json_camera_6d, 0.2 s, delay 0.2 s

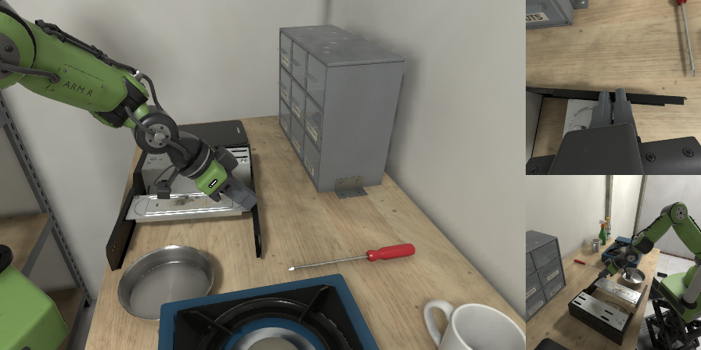R -29 46 667, 63 52 57, 31 50 -81, 7. Camera 1335, -2 -84 -54
{"arm": {"position": [-0.029, 0.046, 0.667], "rotation": [0.711, -0.687, -0.152, 0.314, 0.503, -0.805], "gripper": 0.007}}

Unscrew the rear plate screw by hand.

{"arm": {"position": [-0.028, 0.046, 0.667], "rotation": [0.613, -0.790, 0.021, 0.575, 0.428, -0.698], "gripper": 0.000}}
